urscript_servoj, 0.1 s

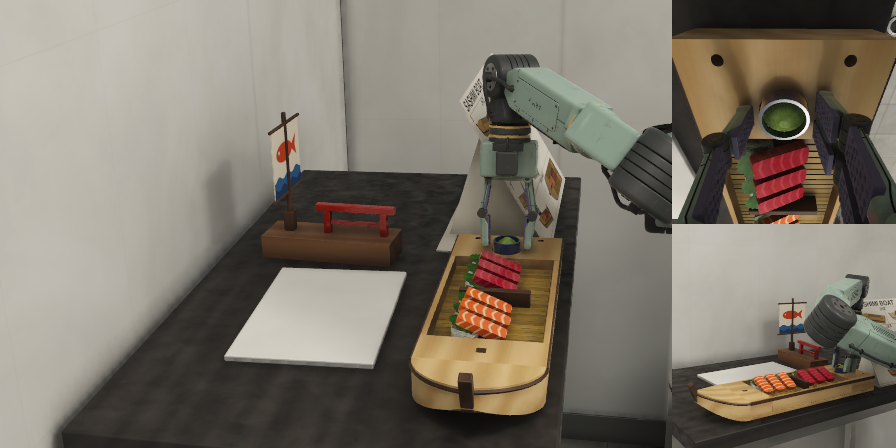R joints -85 110 57 136 58 105 32, 491 77 80, 0 17 -98, -100 1 0, 52. Torso joints 602. Base. Camera 377 1584 652, 23 -91 -34, -97 -23 -5
servoj([-1.4763, 1.9171, 0.9918, 2.3774, 1.0083, 1.8304, 0.5592])
rq_move(145)
set_torso([0.602])
set_base([0.000, 0.000, 0.0000])

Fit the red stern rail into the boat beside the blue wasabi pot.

servoj([-1.4704, 1.9314, 0.9686, 2.3560, 0.9845, 1.8446, 0.5605])
